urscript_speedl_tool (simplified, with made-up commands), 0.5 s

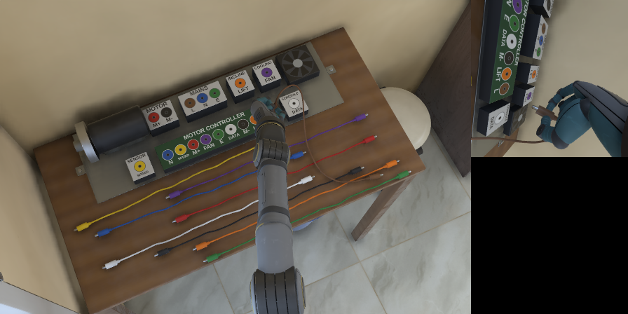R 84 1279 608, 55 61 57, -72 1 69, 2, tips 15 28 90, 17 48 92, 5 38 52. Base. Camera 1424, -1 94 35, 100 1 0

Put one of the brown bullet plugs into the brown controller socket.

speedl(in_tool([0.087, 0.030, 0.077, -0.05, -0.28, 0.00]), a=5)
rq_move(255)
set_thumb([0.002, -0.003, 0.003])
set_index([0.001, 0.003, 0.002])
set_middle([0.000, 0.000, 0.000])
set_base([0.000, 0.000, 0.000])
